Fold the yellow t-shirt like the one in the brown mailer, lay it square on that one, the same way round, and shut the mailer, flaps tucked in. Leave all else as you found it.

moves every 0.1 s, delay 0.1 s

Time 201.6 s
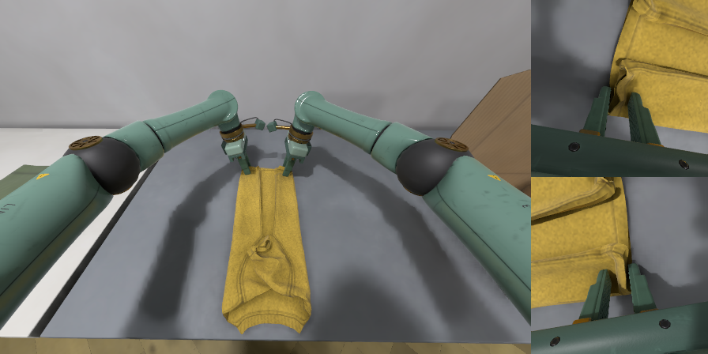C545 R517602360476597493500508600019e567546302 L486604361524597492500492400019e436546303 E500545

R500501497500500500496 L500500497500500500496
R500501497 L499500498
R501502497500500500495 L500499498500500500496
L500499497
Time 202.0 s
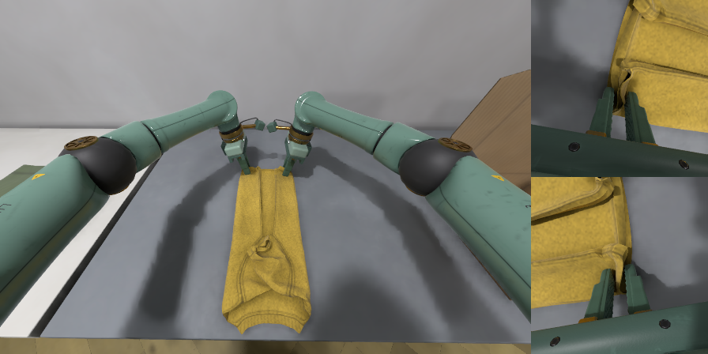C545 R517602359476597493500507600011e569546302 L486604360524597492500492400011e435546302 E500545

R500501497500500500497 L500500497500500500497
R500501497 L500500498
R501502497499500500497 L500499498500500500497
R501502497 L500499497
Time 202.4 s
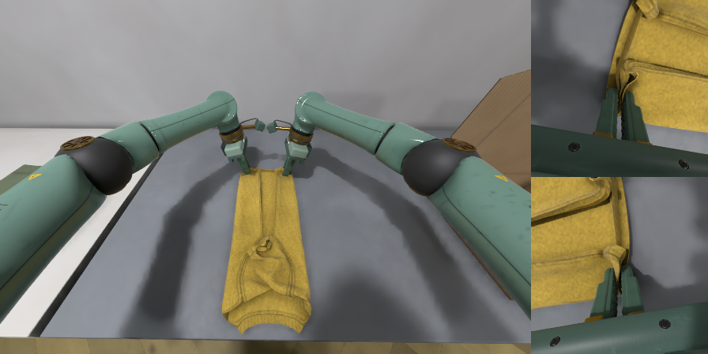C545 R517602359475597492500508600005e570546302 L486604359524597492500492400004e433546302 E500545

R501502497500500500500
R501502497 L500500498
R501502497 L500499497
R500502498500500500490
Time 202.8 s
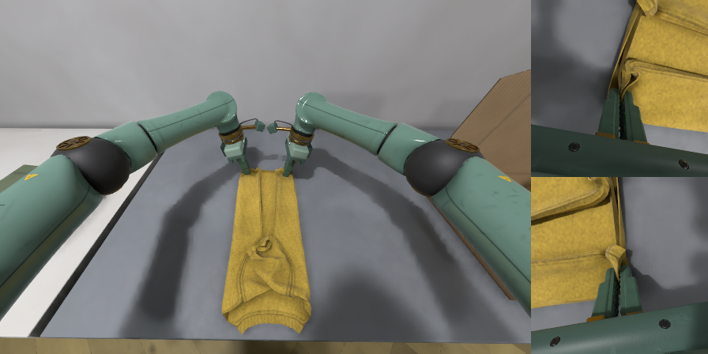C545 R517602358475597493500507600004e571546302 L486604358524597493500492400004e432546302 E500545

hold
hold
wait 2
R500496497 L500494498
R500490495 L500489495
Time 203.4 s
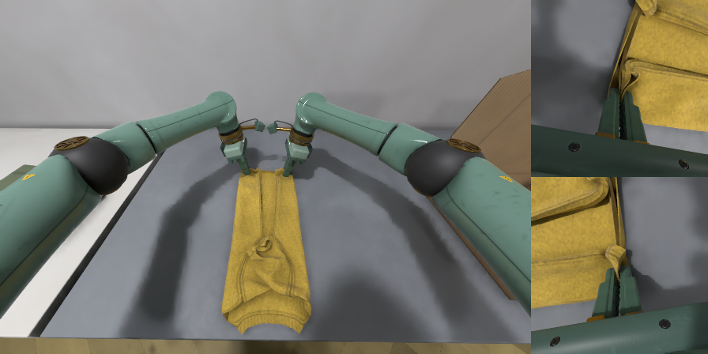C545 R517602358475597493500507600004e572546302 L486604358524597492500492400004e431545302 E500545

R501486494 L500485494
R501485494 L500485494
R500485494e506488500 L501485495500500500500e494488500
R500485494501500500500 L500485494
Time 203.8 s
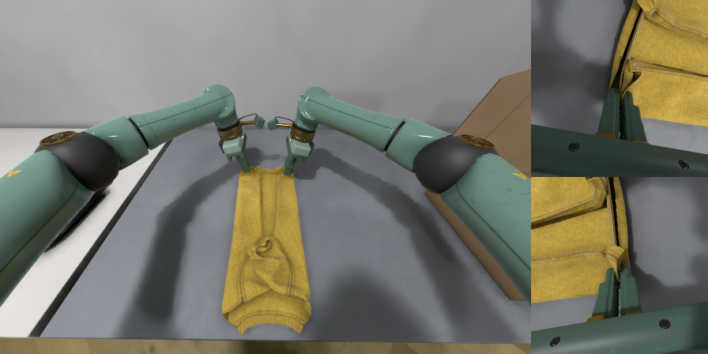C545 R517596355475597493500507600004e575543301 L486597356524597493500493400004e428541302 E500545

R500485492 L499484491501500500500
R500484489502500500500 L500484488502500500500
R500483487502500500500 L500484487502500500500
R500483486502500500500 L500483486502500500500
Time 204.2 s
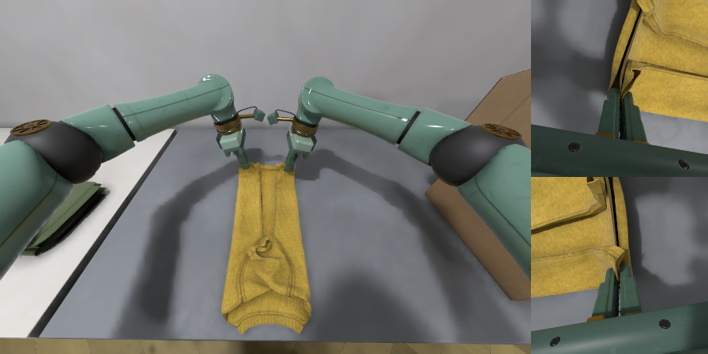C545 R517589351475597496500504600004e580538300 L486591352524597496500495400004e423537301 E500545

R500483487502500500500 L500483486502500500500
R500483487502500500500 L499483486502500500500
R500483487502500500500 L500483487502501500500
R500483487502500500500 L500484486502501500500
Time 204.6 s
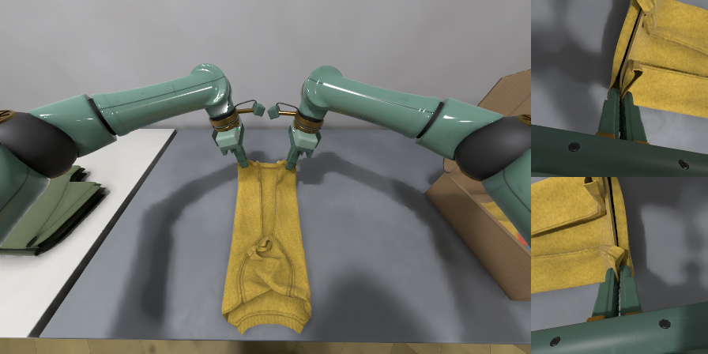C545 R517582345476597499500501600004e585534299 L485584346524597499500499400004e417533299 E500545

R499486485502500500500 L500485485502500500500
R499488484503500500500 L499487484503500500500
R500488483503500500500 L499489483503500500500
R500488483502500500500 L499489482502500500500
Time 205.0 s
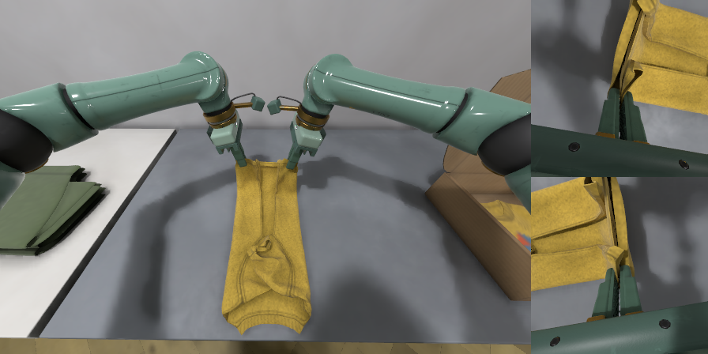C545 R517577339476597503500497600004e590531297 L485578340524597503500503400004e412529297 E500545

R500489483502500500500 L500489482502500500500
R499489483503500500500 L500489483503500500500
R500488483503500500500 L499489483503500500500
R500488483503500500500 L499489483502500500500
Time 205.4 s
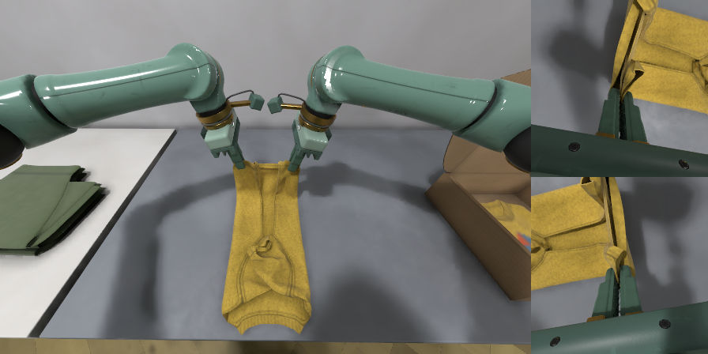C545 R517573333476597507500493600004e593527295 L485574334524597507500507400004e407526295 E500545

R500489483502500500500 L499489483502500500500
R499490484502500500500 L500490484502501500500
R500493490 L500493489
R500497496 L500497495501500500500
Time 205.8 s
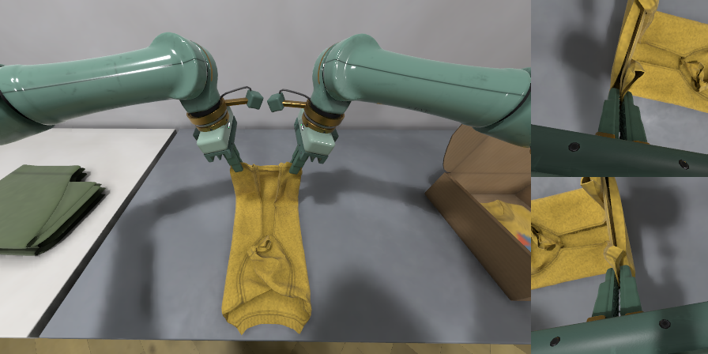C545 R517569326476596510500490599004e596524293 L485570327525596510500510401004e405523293 E500545

hold
hold
hold
hold
hold
